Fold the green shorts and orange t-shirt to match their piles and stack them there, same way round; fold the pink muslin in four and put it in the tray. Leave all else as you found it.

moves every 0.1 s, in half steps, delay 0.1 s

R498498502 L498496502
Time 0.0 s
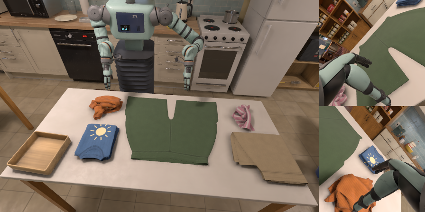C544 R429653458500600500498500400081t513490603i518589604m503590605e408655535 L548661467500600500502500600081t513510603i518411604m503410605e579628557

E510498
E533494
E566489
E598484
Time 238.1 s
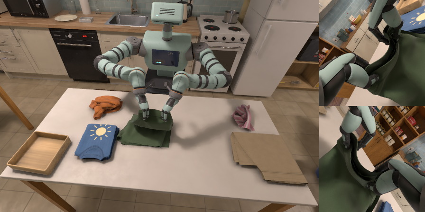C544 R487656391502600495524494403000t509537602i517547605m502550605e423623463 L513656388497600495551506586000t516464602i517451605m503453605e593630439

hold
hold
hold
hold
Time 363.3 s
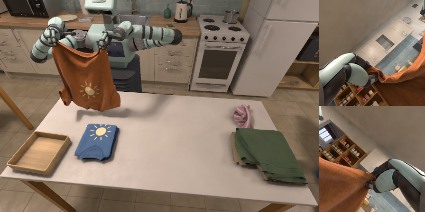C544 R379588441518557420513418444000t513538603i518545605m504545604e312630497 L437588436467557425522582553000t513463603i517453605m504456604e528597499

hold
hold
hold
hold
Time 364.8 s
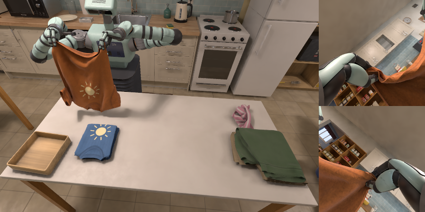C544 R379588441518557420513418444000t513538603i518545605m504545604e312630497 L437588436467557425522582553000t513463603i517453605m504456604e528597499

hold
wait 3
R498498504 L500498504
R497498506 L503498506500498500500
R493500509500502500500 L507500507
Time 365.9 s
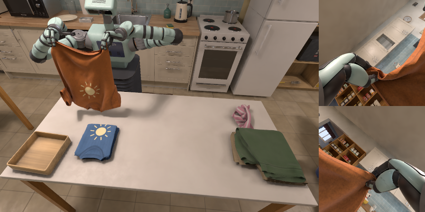C544 R377589443517557420512418444000t513538603i518545605m504545604e310631499 L440589437469558424522582553000t513463603i517453605m504456604e530597501

R491500509 L509500507
R493498509 L507500507500498500500
R497498506 L505500506
R498498504 L502498504
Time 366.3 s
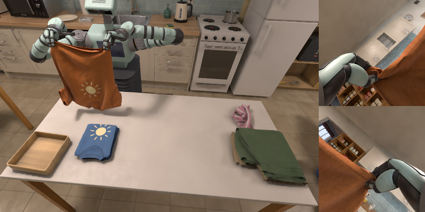C544 R375589444516557420511418444000t513538603i518545605m504545604e309631499 L441590438470557424521582554000t513463603i517453605m504456604e530597502

hold
hold
hold
hold
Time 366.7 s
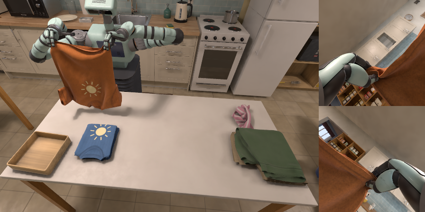C544 R375589444516557420511418444000t513538603i518545605m504545604e309631500 L441590438471558424521582554000t513463603i517453605m504456604e531597502

hold
hold
L502496502
hold
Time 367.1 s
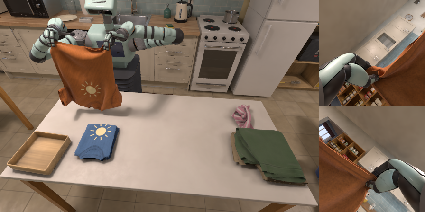C544 R375589444516557420511418444000t513538603i518545605m504545604e309631500 L441590438471558424521582554000t513463603i517453605m504456604e531597502

hold
hold
hold
hold
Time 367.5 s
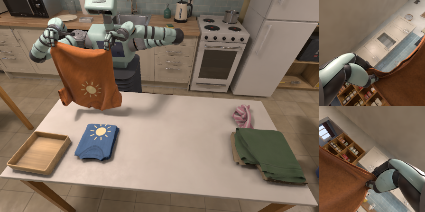C544 R375589444516557420511418444000t513538603i518545605m504545604e309631500 L442590438471558424521582554000t513463603i517453605m504456604e531597502

hold
hold
hold
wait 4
B497503500
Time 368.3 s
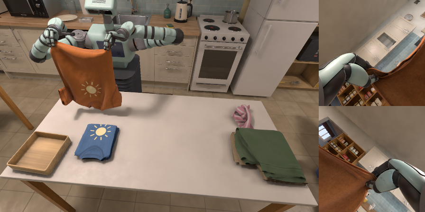C544 R375589444516557420511418444000t513538603i518545605m504545604e309631500 L442590438471558424521582554000t513463603i517453605m504456604e531597502

B491510500
L505496508 B484519500
B477528500
B470536501
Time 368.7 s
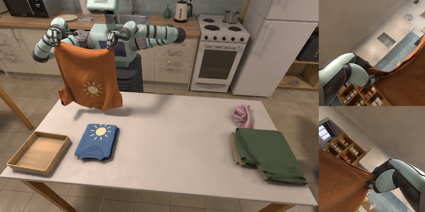C544 R382590449516557420511418444000t513538603i518545605m504545604e317631505 L448590443471558424521582554000t513463603i517453605m504456604e539597509

B465542501
B461546501
B459548500
B459549500
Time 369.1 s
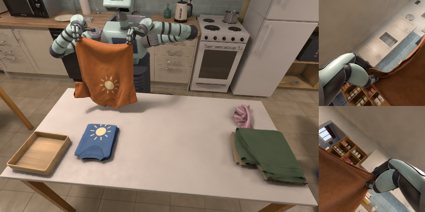C544 R405589465516557420511418444000t513538603i518545605m504545604e339631520 L471590459471558424521582554000t514463603i517453605m504456604e560597523

B461547501
B463544501
B467539501
B473532500
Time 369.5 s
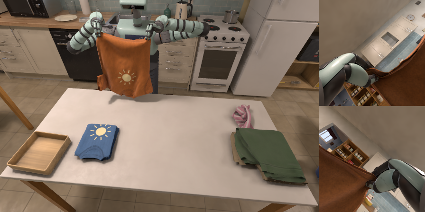C544 R427589479516557420511418444000t513538603i518545605m504545604e360631534 L493590473471557424520582554000t514463603i517453605m504456604e581597538

B480524500
B487516500
hold
hold
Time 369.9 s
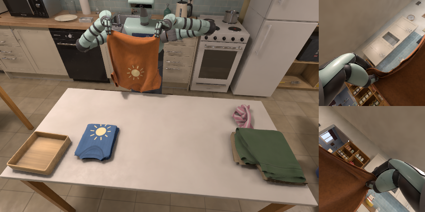C544 R435589485516557420511418444000t513538603i518545605m504545604e367632540 L501590479471557424520582554000t513463603i517453605m504456604e589597543

hold
hold
hold
hold
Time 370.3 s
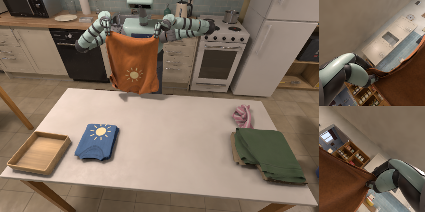C544 R433590484516557420511418444000t513538603i518545605m504545604e367631539 L500590478471558424521582554000t513463603i517453605m504456604e589597543

hold
hold
L496498500
hold
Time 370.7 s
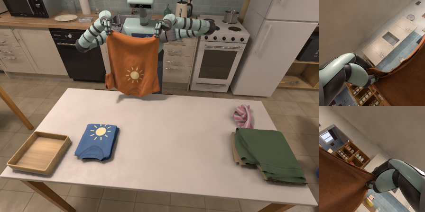C544 R434589484516557420511418444000t513538603i518545605m504545604e367631539 L500590478471558424521582554000t513463603i517453605m504456604e589597543

L500496504
hold
hold
hold
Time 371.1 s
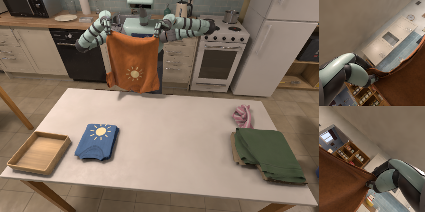C544 R434589484516557420511418444000t513538603i518545605m504545604e367631539 L500590478471558424521582554000t513463603i517453605m504456604e589597543

hold
hold
hold
R502502502 L502502500
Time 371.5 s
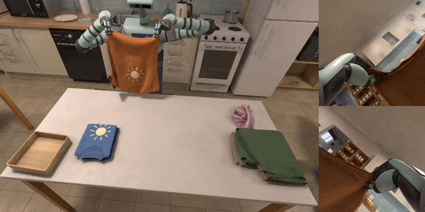C544 R434589484516557420511418444000t513538603i518545605m504545604e367631539 L500590478471558424521582554000t513463603i517453605m504456604e589597543

R504510498 L506510497
R507518493502500500500 L507516493502500500500
R509522491 L509522491
R509526489502502502500 L511528489502498500500
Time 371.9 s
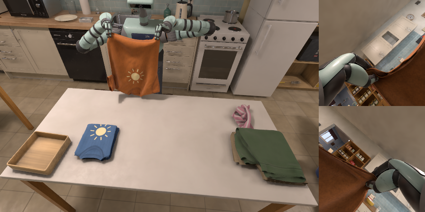C544 R435594482516558420511419443000t513538603i518545605m504545604e368634539 L502594476471558424521581555000t513463603i517453605m504456604e590599543

R511530487502502502500 L511530487502498498500
R511530487502502500500 L511530487
R511530487502502500500 L513530487502500500500
R509530489 L513530487502500500500
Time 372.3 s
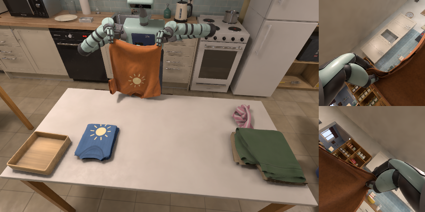C544 R437601479515560421511420441000t513538603i518545605m504545604e370639538 L504601473472560425521580556000t514463603i517453605m504456604e592603544

R511532489502500502500 L511530489502500500500
R509528489504500502500 L509528489502498500500
R507524489 L509524489502498498500
R505518493 L507518493
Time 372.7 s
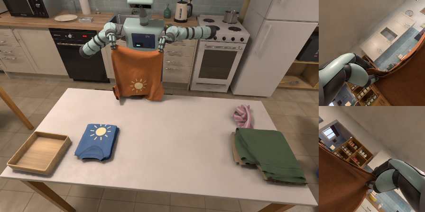C544 R439608476514561422511421440000t513538603i518545605m504545604e372643538 L507608470473561425521579557000t514463603i517453605m504456604e593605544

R504512496500502500500 L506512495502500500500
R502504500 L502504500
hold
hold
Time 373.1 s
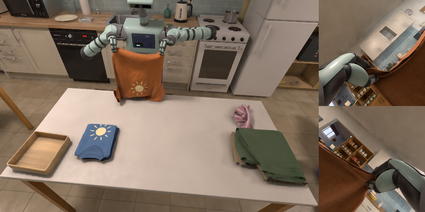C544 R440610475513561422511421440000t513538603i518545605m504545604e373644538 L508610469473562426521579558000t514463603i517453605m504456604e593606544

hold
hold
hold
hold
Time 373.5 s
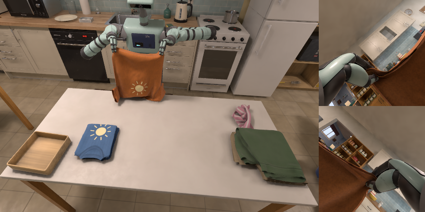C544 R440610475513561422511421439000t513538603i518545605m504545604e373644538 L508610469473562426521579558000t514463603i517453605m504456604e593606544

hold
hold
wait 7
B500503500
B500511500
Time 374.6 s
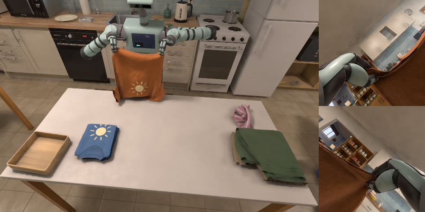C544 R440610475513561422510421439000t513538603i518545605m504545604e373644538 L508610469473562426521579558000t514463603i517453605m504456604e594606544

B500524500
B501537500
B501548501
B501556501
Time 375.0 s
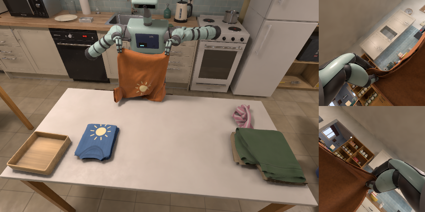C544 R455610473514561422510421439000t513538603i518545605m504545604e389644535 L522610467473562426521579558000t514463603i517453605m504456604e609606543

B502560500
B502560500
B501558501
B501554501
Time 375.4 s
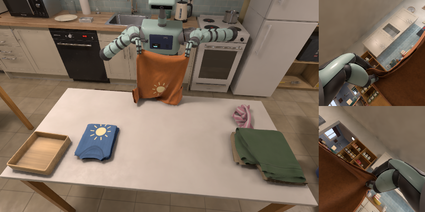C544 R482610470513562422511421439000t513538603i518545605m504545604e414644533 L550610464473562426521579558000t514463603i517453605m504456604e635606540

B501545501
B501534500
B500522500
hold
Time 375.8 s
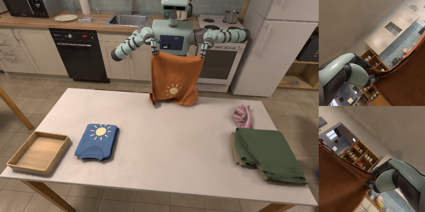C544 R499610468513562422511421439000t513538603i518545605m504545604e429645531 L566611462473562426521579558000t514463603i517453605m504456604e650606538

hold
hold
hold
hold
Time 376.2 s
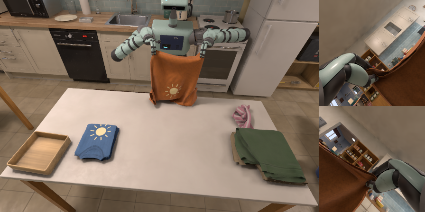C544 R497610469514561422510421440000t513538603i518545605m504545604e430644531 L564610463473562426521579558000t514463603i517453605m504456604e651606538

hold
hold
hold
hold
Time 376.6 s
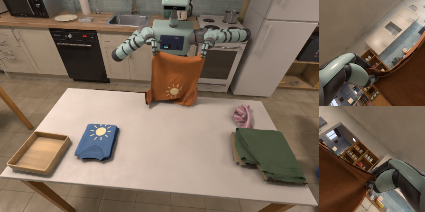C544 R498610468514561422511421440000t513538603i518545605m504545604e430644531 L565610463473562426521579558000t514463603i517453605m504456604e651606538

hold
hold
hold
hold
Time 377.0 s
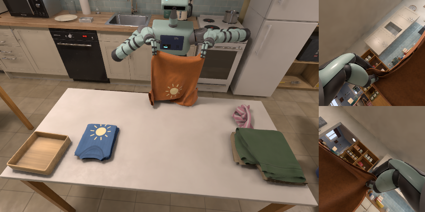C544 R498610468514561422511421440000t513538603i518545605m504545604e430644531 L565610463473562426521579558000t514463603i517453605m504456604e651606538

hold
hold
hold
hold
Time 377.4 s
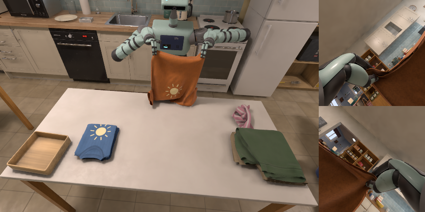C544 R498610468514561422511421440000t513538603i518545605m504545604e430644531 L565610463473562426521579558000t514463603i517453605m504456604e651606538

hold
hold
hold
hold
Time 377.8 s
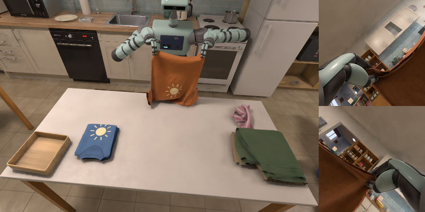C544 R498610468514561422511421440000t513538603i518545605m504545604e430644531 L565610463473562426521579558000t514463603i517453605m504456604e651606538

hold
hold
hold
hold
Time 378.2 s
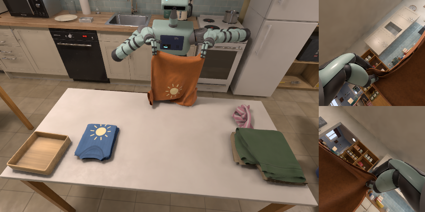C544 R498610468514561422511421440000t513538603i518545605m504545604e430644531 L565610463473562426521579558000t514463603i517453605m504456604e651606538

hold
hold
hold
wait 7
R502502502 L502502502
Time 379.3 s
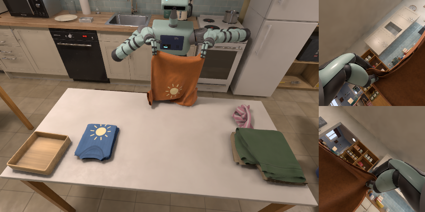C544 R498610468514561422511421440000t513538603i518545605m504545604e430644531 L565610463473562426521579558000t514463603i517453605m504456604e651606538

R506510499 L504510500
R508516497 L508516497
R512520495 L512520495
R515524493 L515524493
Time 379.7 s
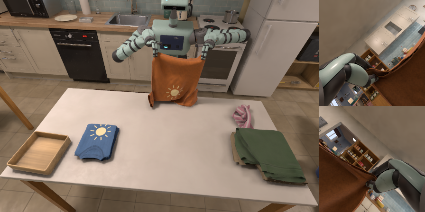C544 R500614467514561422511421439000t513538603i518545605m504545604e431647531 L567614462473562426521579558000t514463603i517453605m504456604e652608539

R517526492 L519524492
R519522492 L519522492
R519518492 L519518490
R521516490502498500500 L521516490502498500500
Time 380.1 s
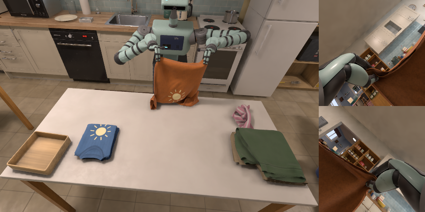C544 R504619465514561422511421439000t513538603i518545605m504545604e435651530 L571620459473562426521579558000t514463603i517453605m504456604e653610541

R521514490 L523514490
R523514490502498500500 L523514490502498498500
R525512490502500502500 L525512490
R527512490504498502500 L527512490504500498500
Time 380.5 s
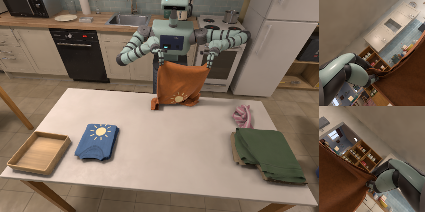C544 R509623462514563424512422438000t513538603i518545605m504545604e439653528 L577624456474563427521578559000t514463603i517453605m504456604e655611544

R527512490e519498488 L527512488
R529510489502498500500e521496488 L527510488502498500500
R529508487 L529508487502498500500
R531506487502498500500 L531504489504498498500
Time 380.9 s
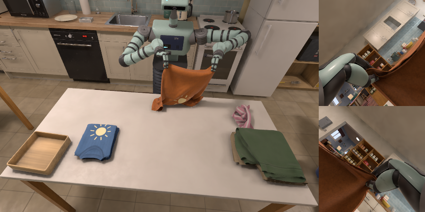C544 R516626459515565425513424436000t513538603i518545605m504545604e444653525 L583627453475565428521576561000t514463603i517453605m504456604e657611546

R531504489504498500500 L533504489
R531502489 L531502489502498500500
R527500490 L529500489
R521498492502500500500 L521498492
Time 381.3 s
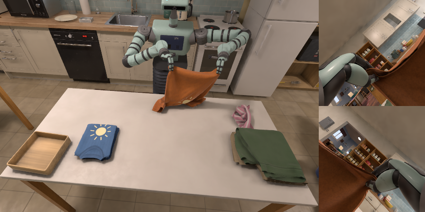C544 R523628455515566427513425435000t513538603i518545605m504545604e451652523 L591628450476566429521575563000t514463603i517453605m504456604e658611549

R514498497 L514496495502500498500
R506498499 L506496499
hold
hold
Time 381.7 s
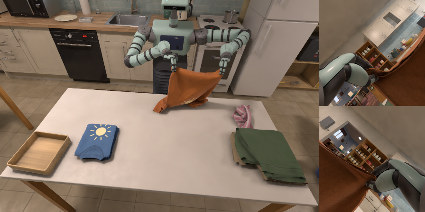C544 R525628455515567427513426434000t513538603i518545605m504545604e453652522 L593628449477567430521574564000t514463603i517453605m504456604e658610550

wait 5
R496496502 L496496502
R492496503 L492496501
R486498501 L486498499
R478500498e476494506 L478500498
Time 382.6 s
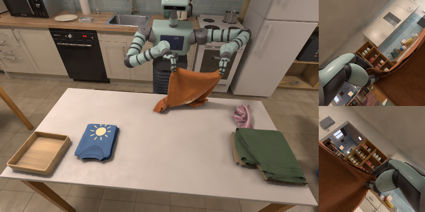C544 R525628455515567427513426434000t513538603i518545605m504545604e452652522 L592628449477567430521574564000t514463603i517453605m504456604e657611548

R472500496 L472500496
R467500495 L467500495
R463502493 L465502495e481504468
R465504493 L465504493
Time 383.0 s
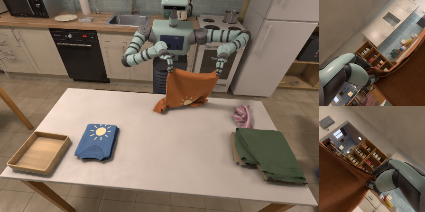C544 R519629453515567427513426434000t513538603i518545605m504545604e446651524 L586629447477567430521574564000t514463603i517453605m504456604e655612543

R465504493 L465502491
R467504491 L467504491
R469504489 L467504491
R469506489500500502500 L469504491
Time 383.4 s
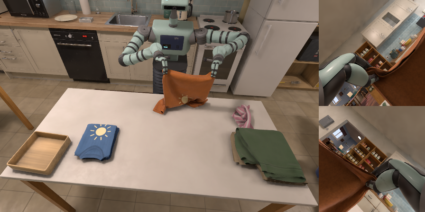C544 R512630450515567427513426434000t513538603i518545605m504545604e440651527 L579631445477567430521574564000t514463603i517453605m504456604e651614537

R469506489502500502500 L469504489
R469506489 L471506489502502500500
R471506487502502500500 L471506487
R471506487502502500500 L471506487502500498500
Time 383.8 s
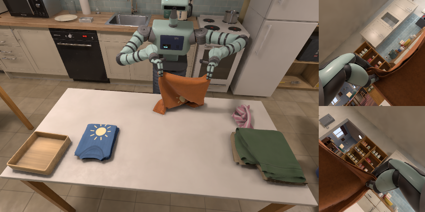C544 R505633447515568428514427433000t513538603i518545605m504545604e436651529 L572633441476568431522573564000t514463603i517453605m504456604e647617531

R473508484502502500500 L473508484502500498500
R473510484502502502500 L473510484502502500500
R473510484502502502500 L475510484502502500500
R474510482502502500500 L474510482
